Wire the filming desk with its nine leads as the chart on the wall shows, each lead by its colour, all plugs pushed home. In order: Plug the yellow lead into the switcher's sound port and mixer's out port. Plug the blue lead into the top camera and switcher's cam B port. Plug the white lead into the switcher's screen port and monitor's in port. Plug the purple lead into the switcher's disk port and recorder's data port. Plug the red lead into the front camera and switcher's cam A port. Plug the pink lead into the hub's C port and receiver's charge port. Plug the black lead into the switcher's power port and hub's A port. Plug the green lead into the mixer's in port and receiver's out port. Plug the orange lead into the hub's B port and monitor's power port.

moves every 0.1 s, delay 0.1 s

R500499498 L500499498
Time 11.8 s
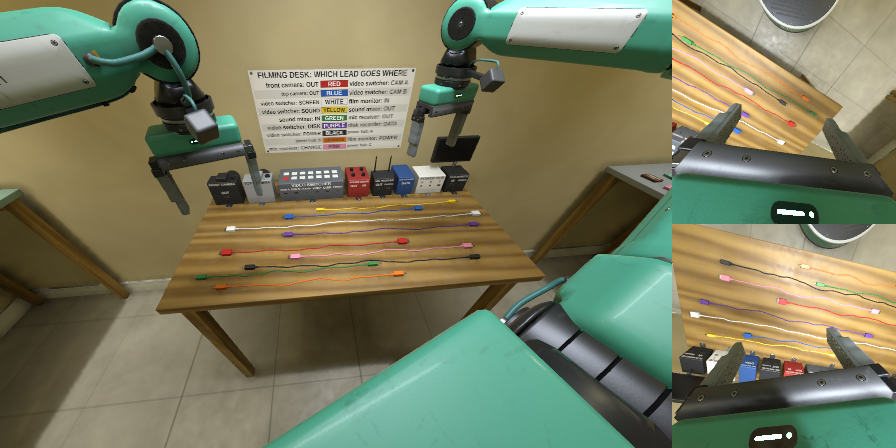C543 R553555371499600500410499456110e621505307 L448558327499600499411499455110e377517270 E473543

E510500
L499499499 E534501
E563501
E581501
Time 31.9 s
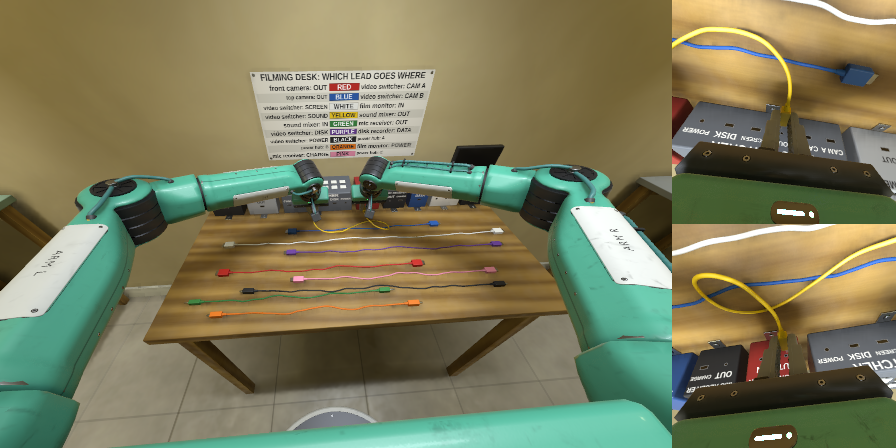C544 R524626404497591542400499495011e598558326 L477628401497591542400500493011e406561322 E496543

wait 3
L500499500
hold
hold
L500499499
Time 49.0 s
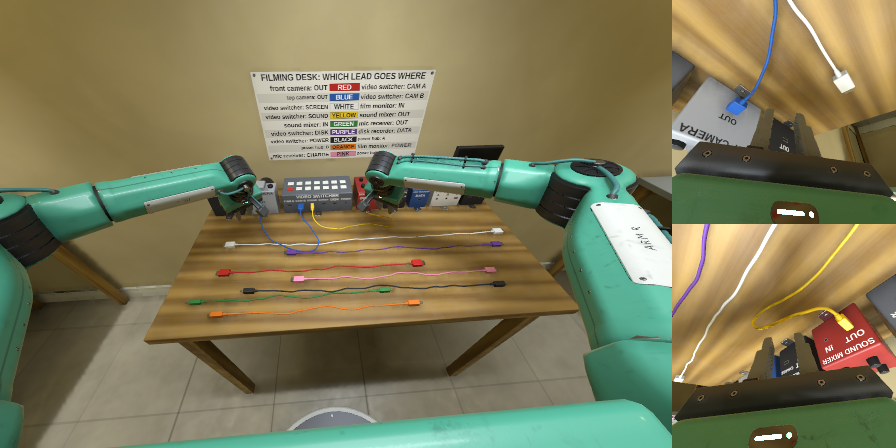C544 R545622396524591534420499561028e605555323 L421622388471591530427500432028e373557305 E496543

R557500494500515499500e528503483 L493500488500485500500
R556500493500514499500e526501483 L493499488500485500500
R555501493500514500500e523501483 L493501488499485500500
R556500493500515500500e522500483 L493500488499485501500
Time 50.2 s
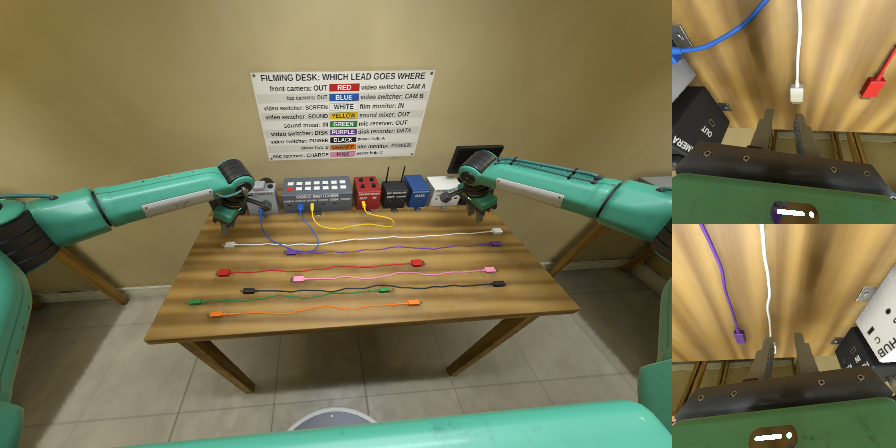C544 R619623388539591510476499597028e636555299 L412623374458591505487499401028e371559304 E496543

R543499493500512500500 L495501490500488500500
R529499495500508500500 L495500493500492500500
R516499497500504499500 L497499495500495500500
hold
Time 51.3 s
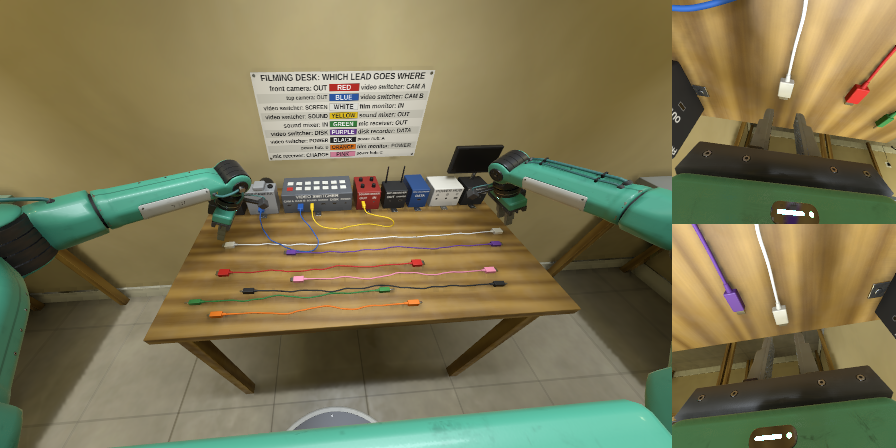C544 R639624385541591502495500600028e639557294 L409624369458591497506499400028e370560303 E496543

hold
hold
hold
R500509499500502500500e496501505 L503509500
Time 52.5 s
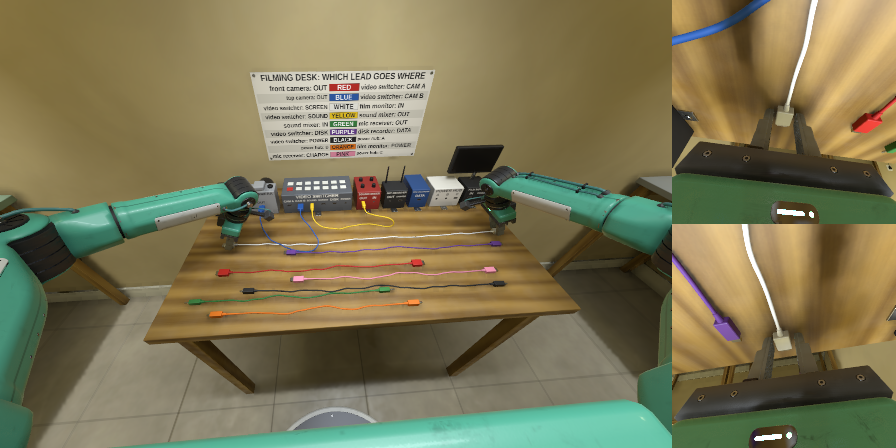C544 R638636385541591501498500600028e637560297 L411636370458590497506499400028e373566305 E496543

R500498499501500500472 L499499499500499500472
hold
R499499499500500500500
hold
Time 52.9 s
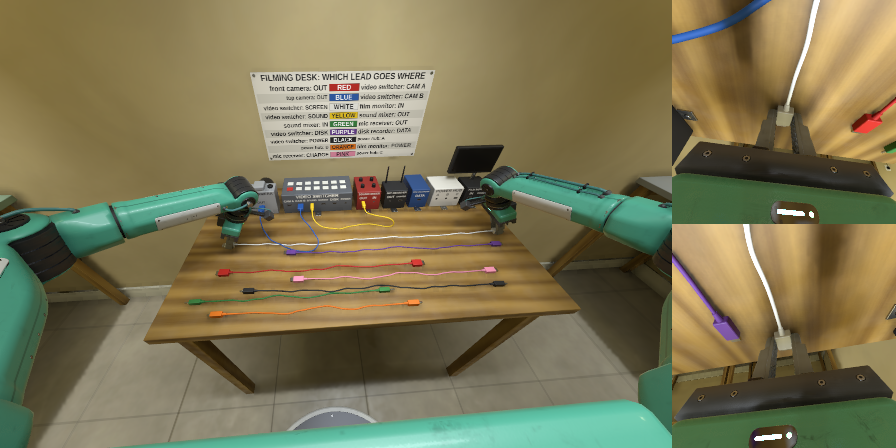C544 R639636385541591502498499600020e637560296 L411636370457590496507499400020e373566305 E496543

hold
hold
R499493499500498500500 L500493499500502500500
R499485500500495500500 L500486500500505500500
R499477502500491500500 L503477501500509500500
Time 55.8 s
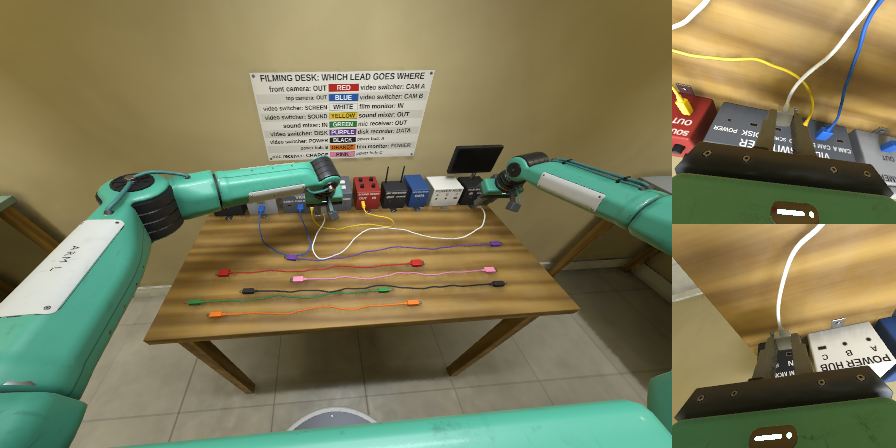C544 R628624408499591542400498500020e640560293 L487625399495591541401500488020e414560325 E496543

R498504508501497500500 L499504507501503500500
R500500502 L499500502
hold
L499499499
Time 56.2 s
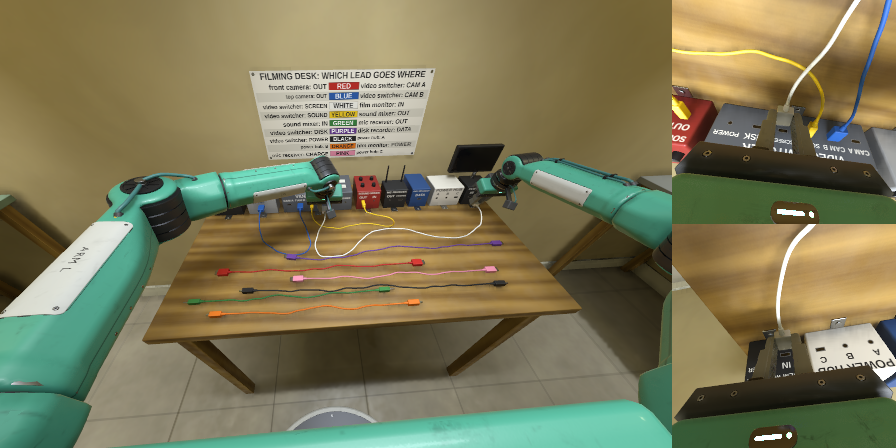C544 R628626412496590543400498495020e637560296 L488626403497591542400499493020e416562325 E496543

hold
hold
hold
R501497503 L496498502
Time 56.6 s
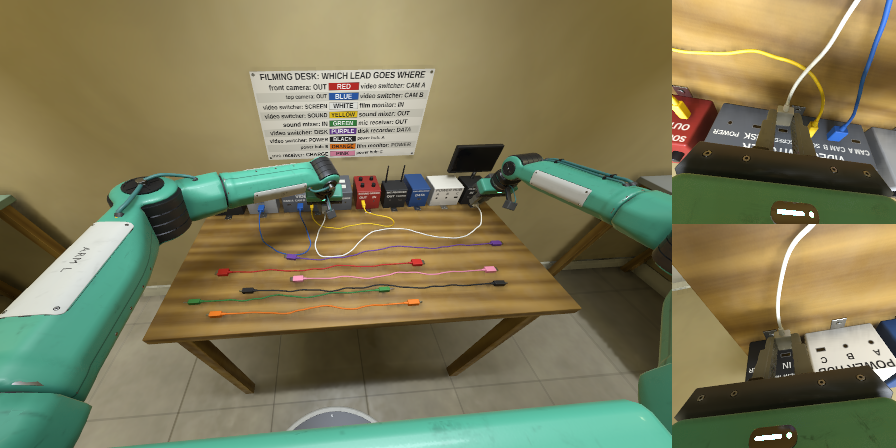C544 R628626412496590543400498495020e637560296 L488627403496591542400499493020e416562325 E496543

R502497506 L494498506
R500498507 L495499507
R500499506 L498500506
R499500506 L499501506
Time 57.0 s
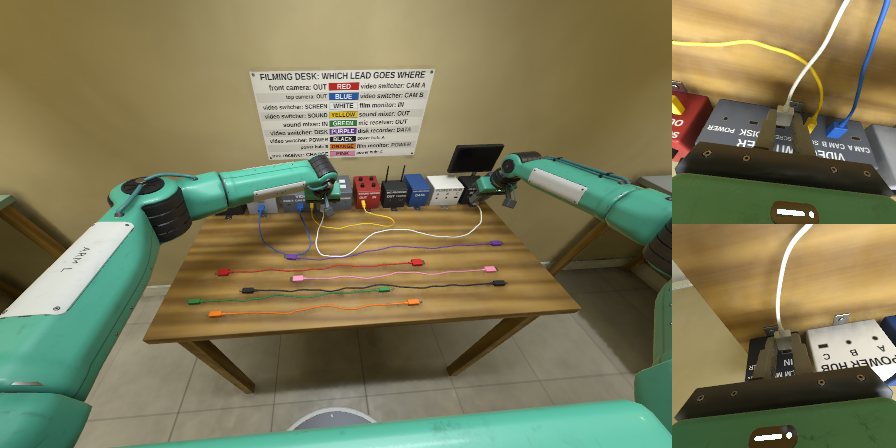C544 R628626415496590543400498495020e635560299 L486626406497591542400499493020e416562325 E496543

R498501505 L500502505
R498500505 L499501505
R499499506 L498499506
R498499507 L498499507
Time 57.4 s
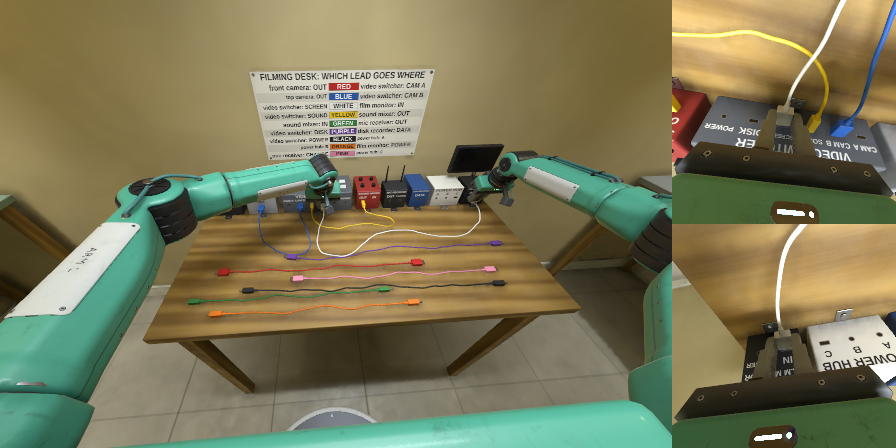C544 R628626417496590543400498495020e633561302 L486627409497591542400499493020e419563326 E496543

R499500508 L499500508
R499500509 L499500508
R499500510 L499500509
hold
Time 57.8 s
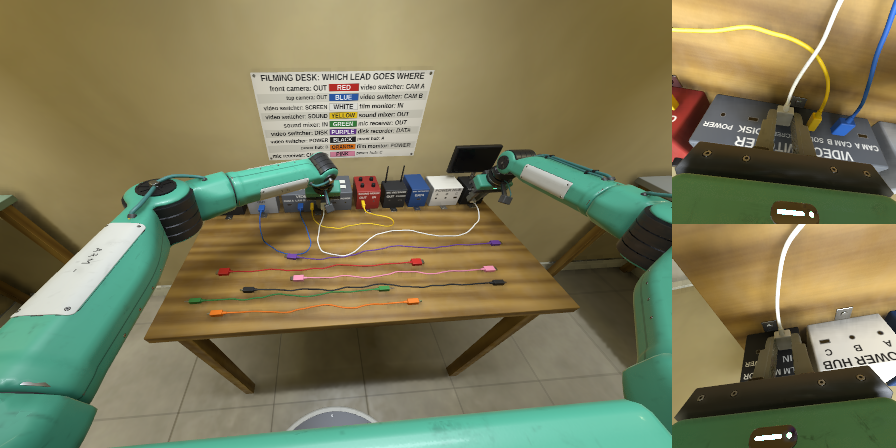C543 R628626420496591542400498495020e630562305 L486627411496591540400499493020e421563327 E496543

hold
R499500503 L499500503
R499500501 L499500500
R499499499 L499500498
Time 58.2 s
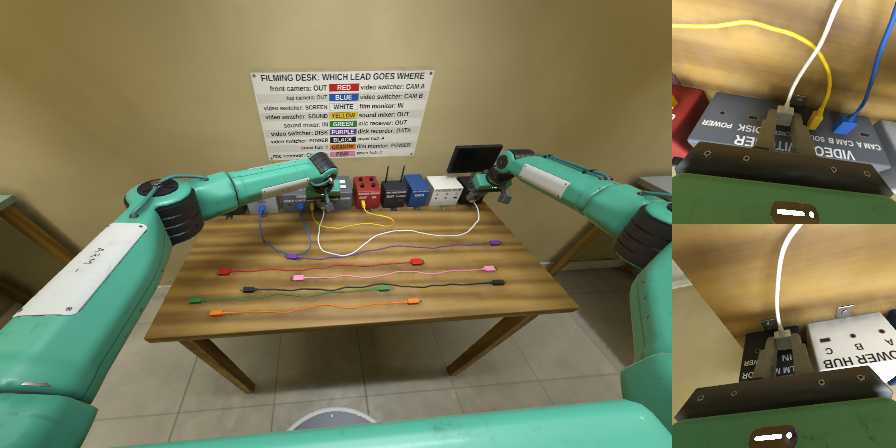C543 R628626420496591542400498495020e630562305 L486627411496591541400499493020e421563327 E496543

R499499498 L499499497
L499499497
hold
hold
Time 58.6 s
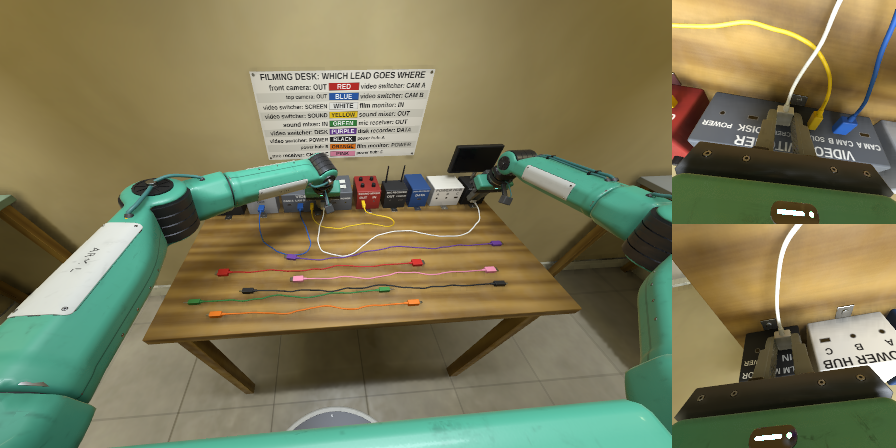C544 R628626419496590543400498495020e632562302 L486627410497591542400499493020e419563325 E496543

R499499498500500500511 L499499497499500500511
hold
hold
hold
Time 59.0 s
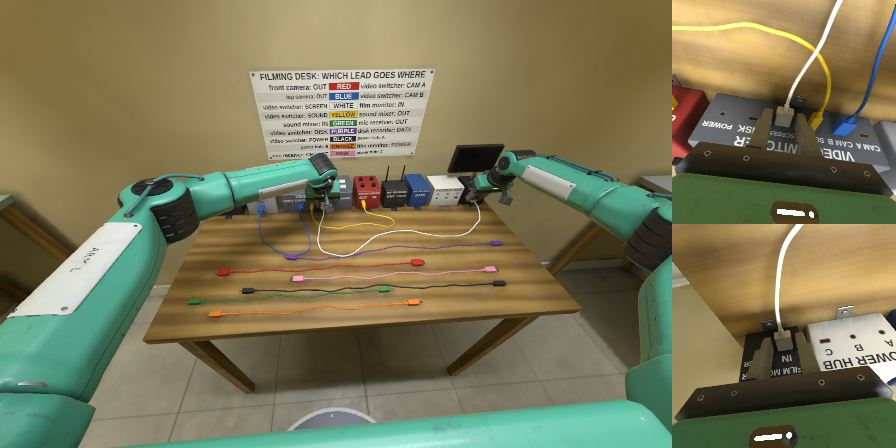C544 R628626418496590543400498495031e632562302 L486627409497591541400499493031e419563325 E496543

R499495497 L499495497
R499488494 L499489494
R500483488500502500494 L498484488500498499494
R500481483500507500500e510488489 L496481483500494499500
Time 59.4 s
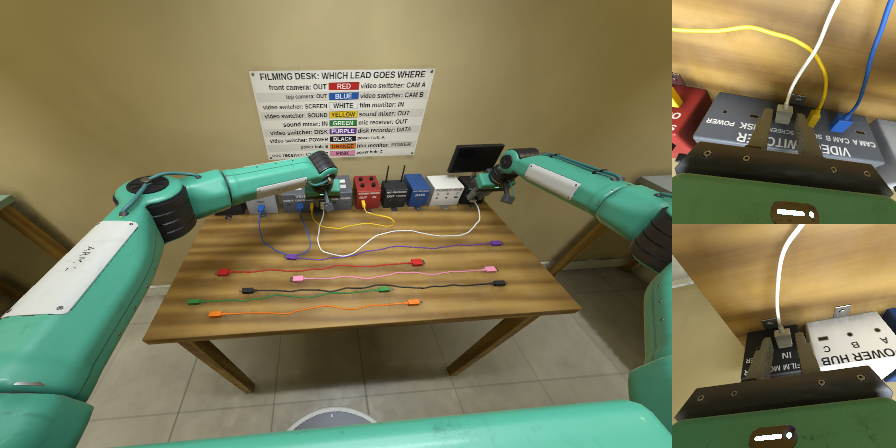C544 R628624417496590543400498495031e633561301 L486625408497591541400499493031e418562325 E496543

R500485481500512500500 L493485479500489500500
R500493481500516500500 L490494479500484500500
R501500482500518500500 L489501479500481500500
R501501482500519500500 L489501480500481500500
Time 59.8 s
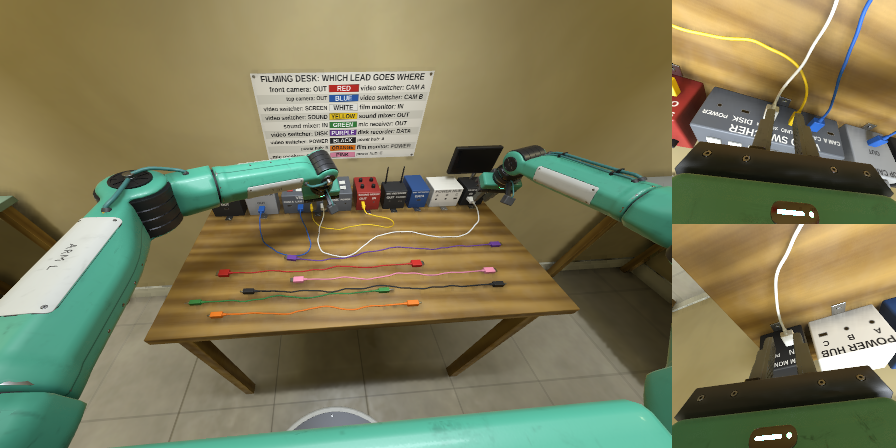C544 R629620410503590543401498512025e638557295 L483621401491591540403500477025e414558325 E496543

R500500481500519500500 L488500479500481500500
R500499481500519500500 L488500478500481500500
R500500481500519500500 L489501478499482500500
R500501481500519500500e500496499 L489501479499482501500
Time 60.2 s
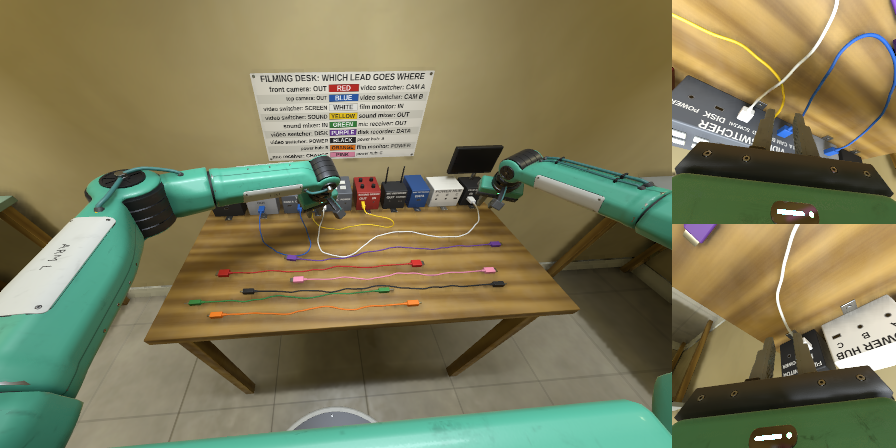C544 R629621401517591539410498543025e641556290 L478622391478591536415500447025e411558324 E496543

R500500481499519500500 L489501478500481501500
R500499481499519500500 L489501478500481500500
R500500480500520500500 L489500478499481500500
R500500480500520499500 L488500478499481500500
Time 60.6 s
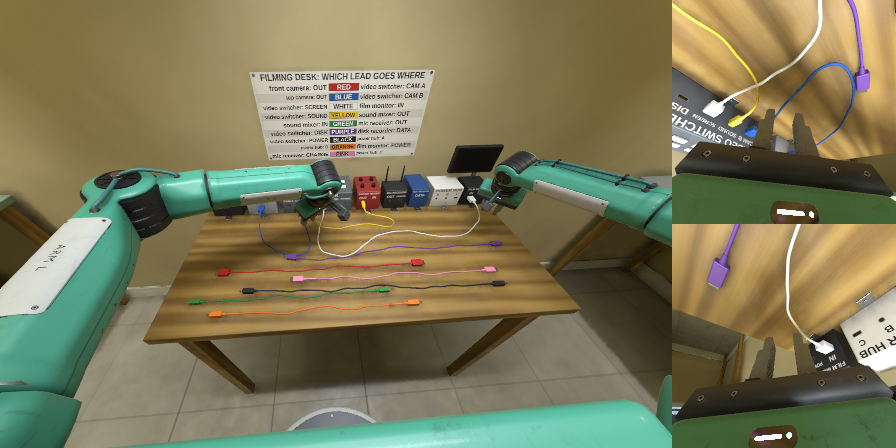C544 R630621393527591532426498567025e643554288 L473622381468591528434500425025e410558324 E496543

R500500481500519499500 L489501478500481500500
R499500481500519500500 L489501478500481500500
R499500480500519500500 L490501478500481500500
R499501479500519500500e499498501 L490501478500482500500
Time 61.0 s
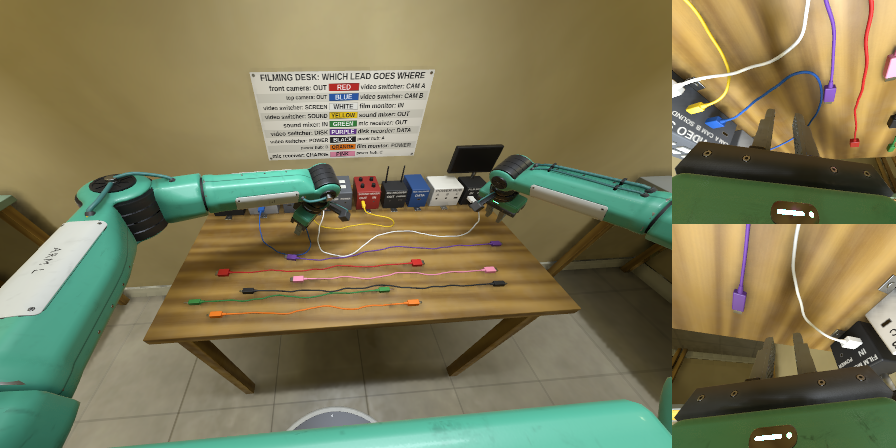C544 R630622385535591522449499586025e644555287 L469622372462591517458500409025e407559323 E496543

R499501480499519500500 L489501477500482500500e496494499
R499499480499519500500e497497504 L489501477499481500500e498482500
R499500480500518500500e499503501 L491501478499481500500e498484500
R499501481500518500500 L491500479500482500500e497492499
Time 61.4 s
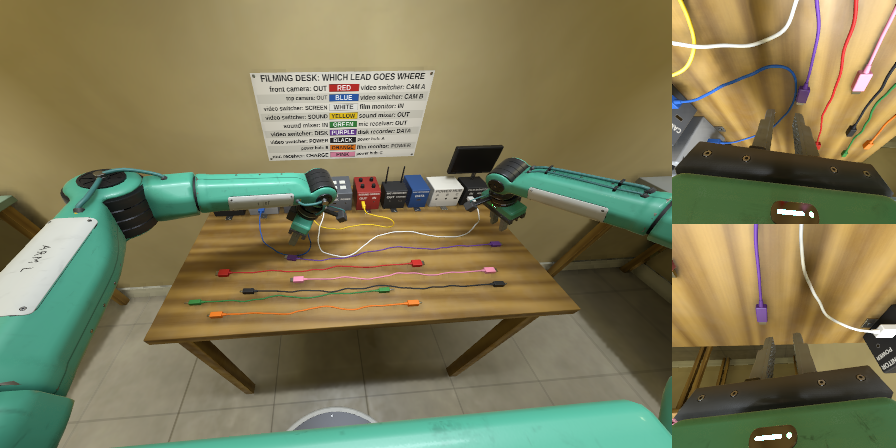C544 R629623378540591512473499596025e644554287 L465624364458591507482500402025e405557322 E496543

R498500484500515500500 L492499482500485500500e497492499
R498499489500510500500 L494501487499490500500e498493499
R499499493500506500500 L496500493500494500500e501494500
L498499497500498500500
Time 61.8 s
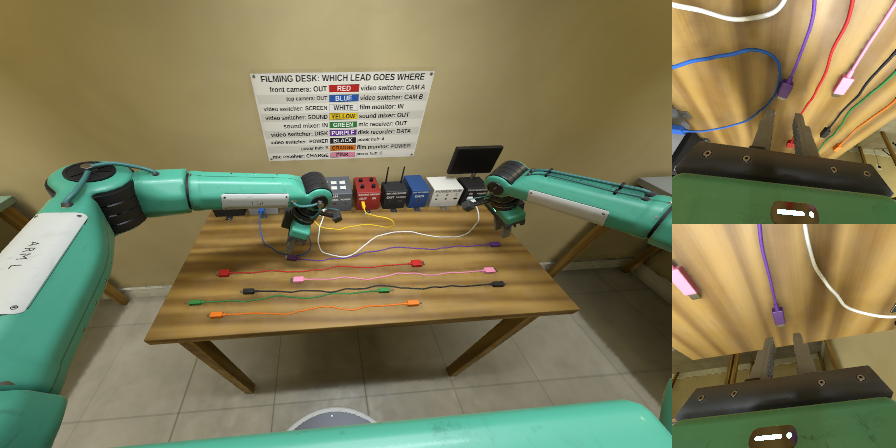C544 R629624371541591502496499600025e644554286 L462624356457590497505499400025e403553322 E496543

hold
hold
hold
R499509499500501500500 L501506500500506500500
R500519498 L502514501500511500500
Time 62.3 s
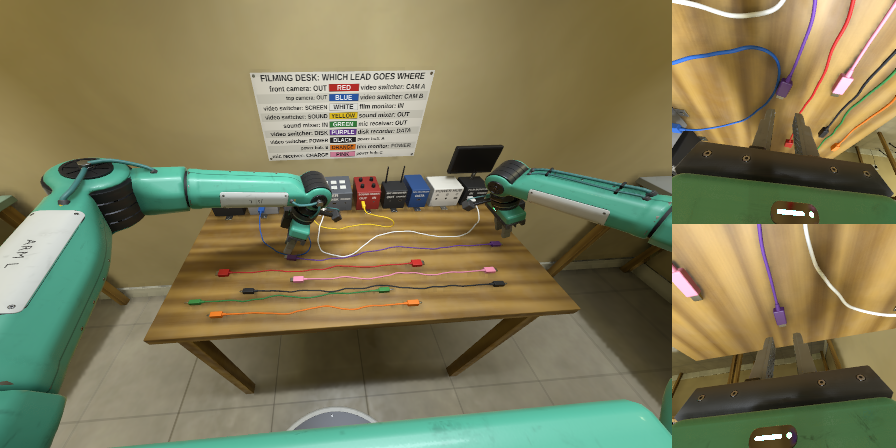C544 R629624371541591502497499600025e644555286 L462624356457590497506499400025e403551321 E496543

R500522498 L502519502500512500500
R499519499 L502520502500510500500
R499514499500501500500 L501518500500506500500
R499510499 L500514499
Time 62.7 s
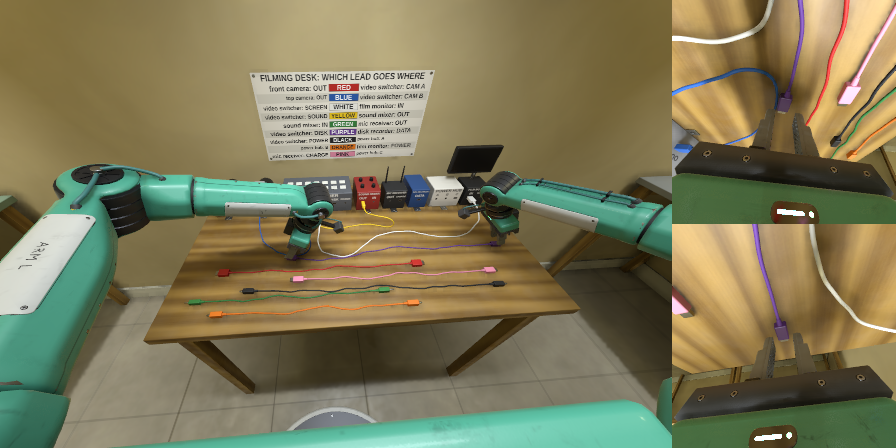C544 R629633370541591501498500600025e643558287 L463632357457590503490499401025e404555322 E496543

L499506499
R499500498 L499501499
R499498498500500500475 L499499499501500499475
hold
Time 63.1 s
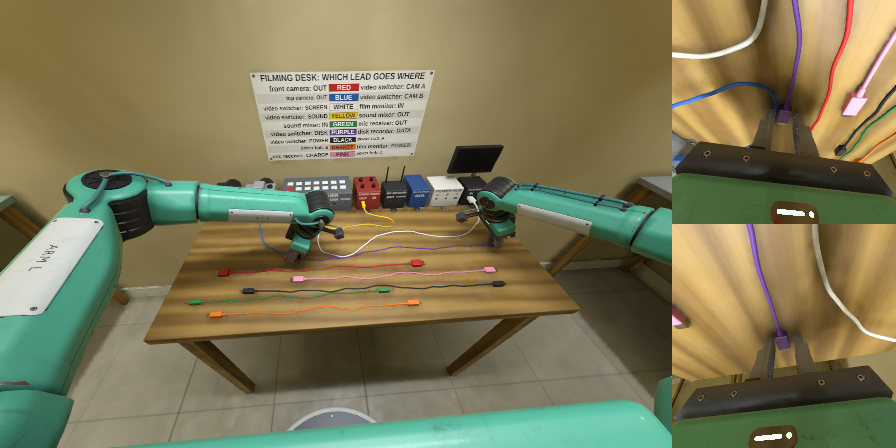C544 R629636370541591501499500600025e643559288 L463636357457590504488499401025e404557322 E496543

L499499499500500500500
hold
hold
hold
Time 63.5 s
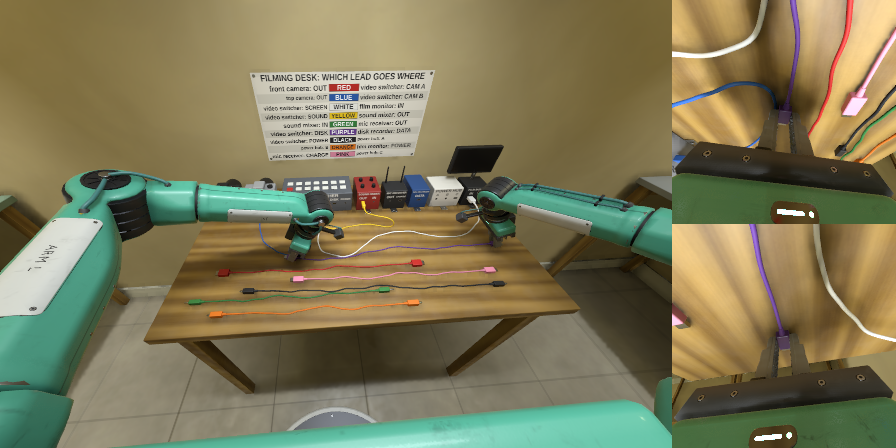C544 R629636370541591500499500600016e643559288 L463636357458590504488499401016e404557322 E496543

R500492500500497499500 L499494499500502500500
R499485500500494499500 L500487500500504500500
R495478502501491500500 L502479503500507500500
R491474505500487500500 L504475506500510500500
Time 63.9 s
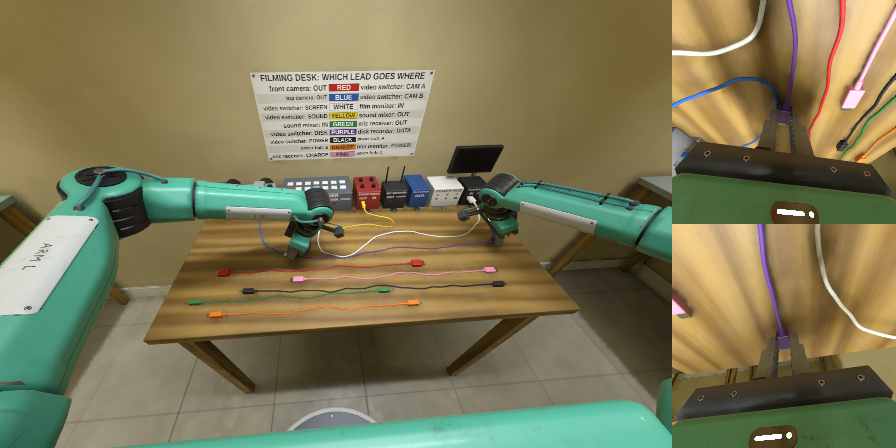C544 R629632370541591503493500600016e644558287 L463632357458590506483499401016e404555322 E496543

R486479509500484500500 L507479509500513500500
R482488511500482500500e496495506 L510487512500515500500
R479494512500482500500e494495509 L512493516500516500500
R477495513500482500500 L514496517501516499500
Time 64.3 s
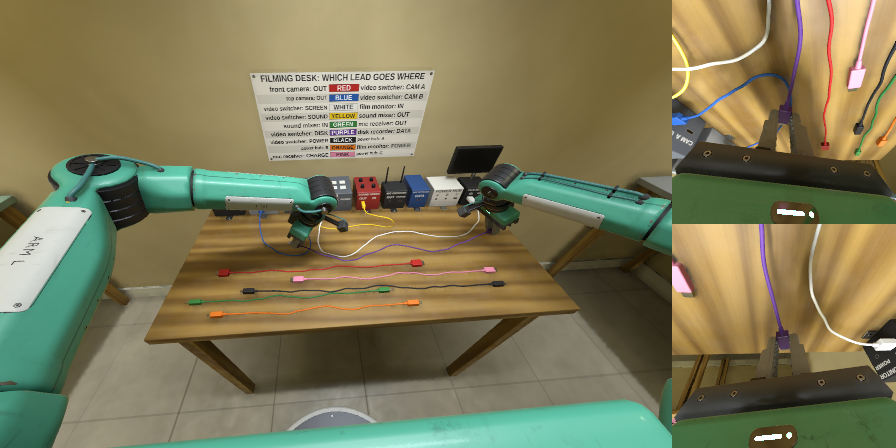C544 R623625375539591514468500595016e644556287 L467625362460590514464498407016e405550322 E496543

R477496513500482500500 L515496518501516499500
R477496514500482500500 L515496518501516500500
R477496513500482500500 L515496517500516500500
R477496513501482501500 L515497517500516500500
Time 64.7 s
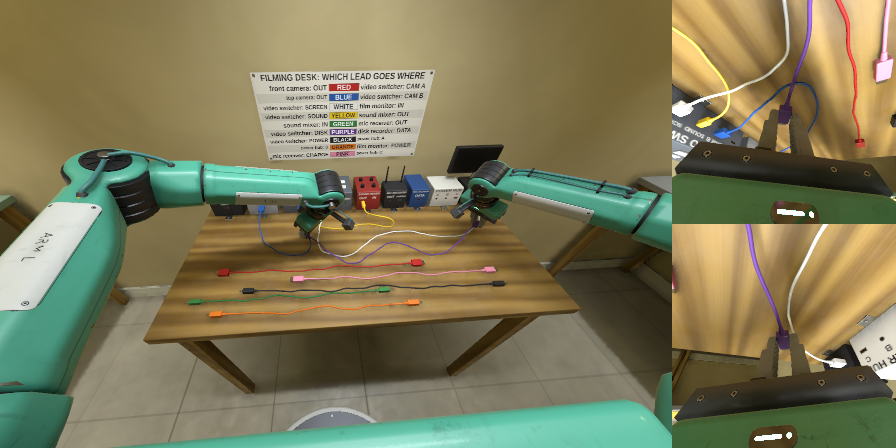C544 R614623381535591522446500584016e642554290 L473623370464591523445499417016e410549323 E496543

R477496513501482501500 L514497517501516499500
R478497512500482500500 L514497516501516499500
R477497512500482500500e493497509 L514497516500516500500
R477497512500482500500 L515498517500516500500
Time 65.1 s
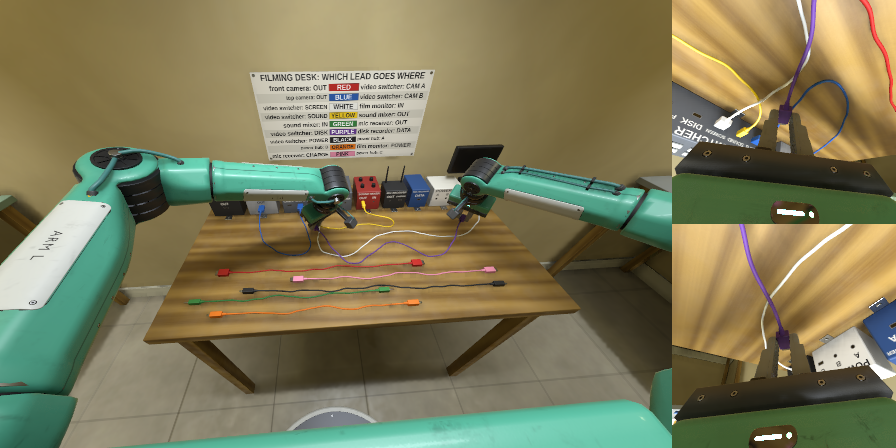C544 R603622388526591532423499564016e640554293 L481622379472591531424499435016e414548324 E496543

R476497513500482500500 L516498518501516500500
R474498514500482500500 L517498519501516500500
R474498514501482500500 L517498518500516499500
R475498513501482500500 L516499517500516499500
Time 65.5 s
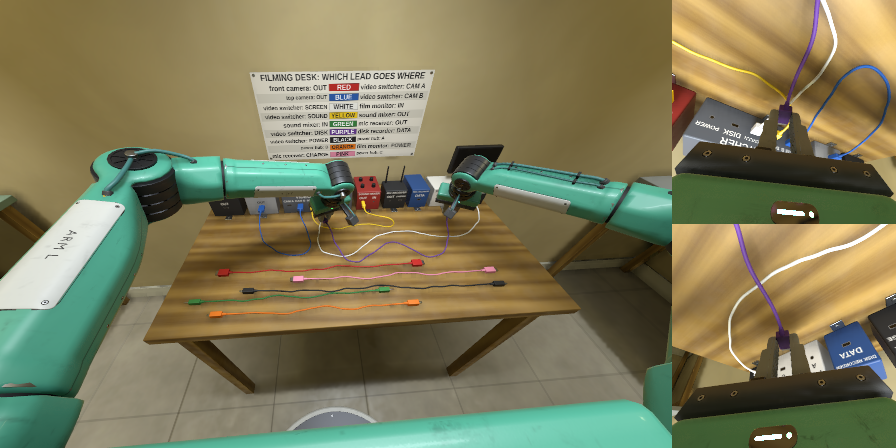C544 R593622394516591538408499540016e637554297 L488622387480591537410499456016e418549325 E496543

R475499512500482500500 L515499517501516500500
R476499512500482500500e488499513 L516499517501516500500
R478500512500483500500 L514501517500515499500
R480501513500484500500 L510503517500513499500
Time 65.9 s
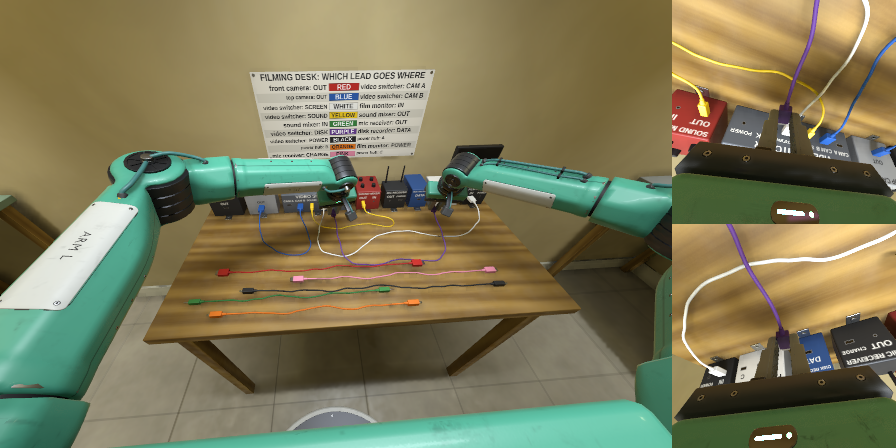C544 R582622400505591542401499513016e633554301 L496622395490591541402499479016e423551326 E496543

R486505515500487500500 L505506517501510500500
R492509516500491500500 L501508515501506500500
R496507513501495500500 L499507511500503500500
R498504508501497500500 L499504507500502500500
